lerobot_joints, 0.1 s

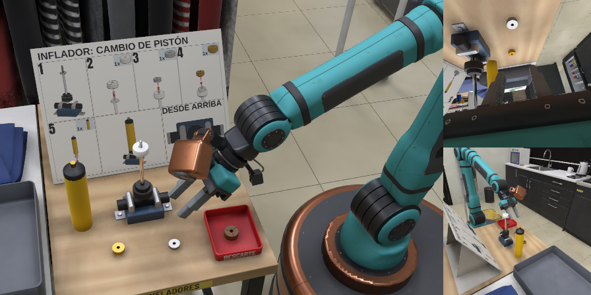R joints -23 -15 127 -3 23 3, 590 216 904, 66 25 -71, -36 93 0, 42. Camera 587 946 1742, -7 -73 -69, -100 3 6
{"j1.pos": -22.6, "j2.pos": -15.3, "j3.pos": 127.2, "j4.pos": -2.7, "j5.pos": 23.3, "j6.pos": 3.4, "grip.pos": 38}

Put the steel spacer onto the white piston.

{"j1.pos": -22.9, "j2.pos": -14.2, "j3.pos": 130.3, "j4.pos": -0.7, "j5.pos": 19.2, "j6.pos": 0.7, "grip.pos": 38}
